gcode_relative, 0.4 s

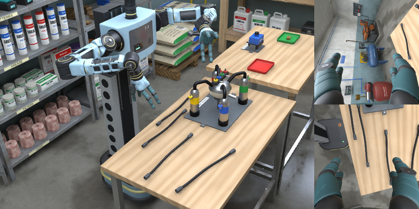R 398 -324 227, 13 20 -97, 99 -13 10, 112, tips 19 -66 131, 19 66 131, -19 66 131, -19 -66 131. L 583 -65 436, 64 -75 -18, -22 4 -97, 112, tips 19 66 131, 19 -66 131, -19 -66 131, -19 66 131. Base. Camera 1409 -1481 1179, -53 65 -54, 79 61 -5

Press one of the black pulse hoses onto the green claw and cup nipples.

T1 G91 G1 X-0.1 Y0.3 Z0.1
T2 G91 G1 X-70.5 Y70.2 Z-35.7 A-2.1 B37.6 C15.4 S111.7
